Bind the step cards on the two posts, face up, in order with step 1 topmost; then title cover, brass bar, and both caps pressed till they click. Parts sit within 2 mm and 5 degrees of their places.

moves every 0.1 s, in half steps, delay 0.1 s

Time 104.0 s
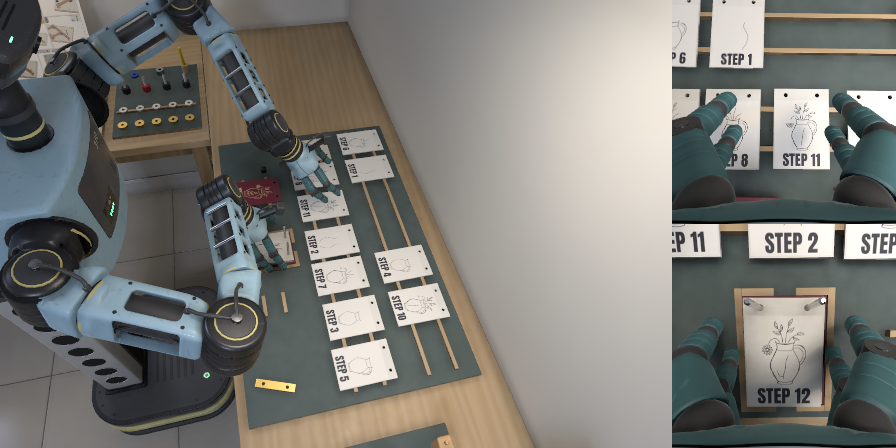C555 R477723384538592509522500403111t519436631i519564631m481554635r481442634e473663305 L507709425556582513523500403087t519552631i519449631m481448631r481551631e433627468

Rm500508496r500496498
R498486500t500511500i500488500m500494498r500509499 L496502497
R498462500m500490499 L499508492
R500432498t500503501i500497501m500496501r500503501 L500516486
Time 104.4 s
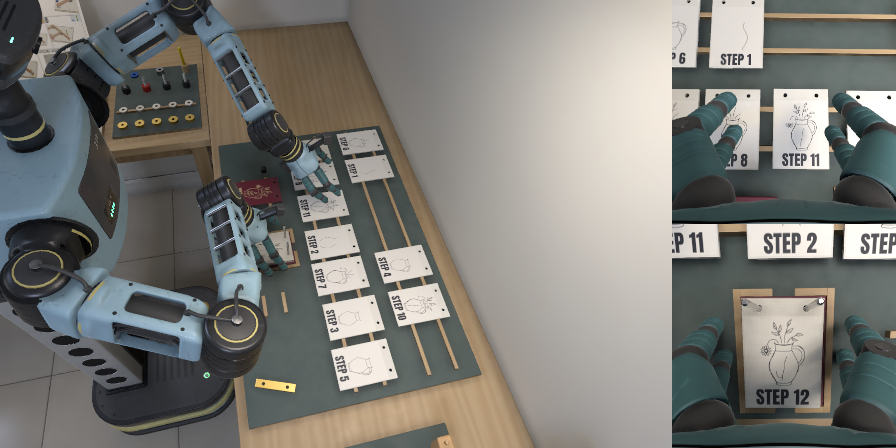C555 R477723384538592509523500403108t519439631i519562632m481563631r481438632e473663305 L507709424556582513523500403087t519552631i519449631m481448631r481551631e433627468

R505408497t500506501i500492501m500490502r500509501 L503522480
R524406490t500501500i500500499m500499500r500500499 L502526478
R557420477t500506500i500493500m500493500r500507500 L502526478
R591446465t500507500i500490500m500490500r500509500 L501524480
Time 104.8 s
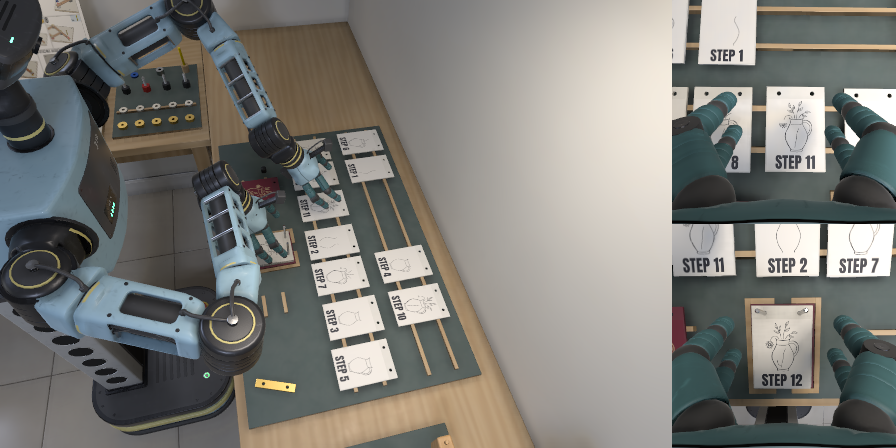C555 R478710383538592509523500403089t519448632i519553632m481553632r481447632e474658304 L508712422555582513523500403087t519552631i519449631m481448631r481551631e436629465

R615472455t500500499i500500499m500500499r500500499 L503520482
R624490451501500496500 L502514488
R629496449501500492500
R629500449502500490500t500498500
